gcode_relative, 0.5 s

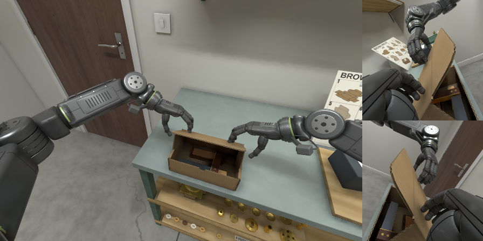R 473 -130 153, -10 34 -93, 52 82 24, 57, tips 12 6 105, 18 79 105, 4 72 106, -10 72 102, -23 74 92. L 515 66 154, -23 -27 -94, -14 96 -25, 53, tips 13 -7 104, 17 -74 105, 3 -72 105, -10 -72 102, -23 -74 92. Base. Head 7 42. Camera 137 10 550, 73 10 -67, 13 -99 0

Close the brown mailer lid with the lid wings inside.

T1 G91 G1 X-3.8 Y3.7 Z-2.4 A-8.6 B7.1 C-1.3 S62.7
T1 M100 (thumb) 0.5 -3.6 0.3
T1 M100 (index) -0.2 -3.1 1.3
T1 M100 (middle) 0.0 4.3 0.0
T1 M100 (ring) -0.1 6.0 0.1
T1 M100 (little) -0.1 3.5 -1.0
T2 G91 G1 X-3.9 Y-0.6 Z-3.2 A10.4 B3.3 C0.6 S60.1
T2 M100 (thumb) 0.6 3.2 0.0
T2 M100 (index) 0.5 -3.0 0.7
T2 M100 (middle) -0.1 -3.5 0.0
T2 M100 (ring) 0.0 -2.8 0.0
T2 M100 (little) -0.1 -2.3 -0.8
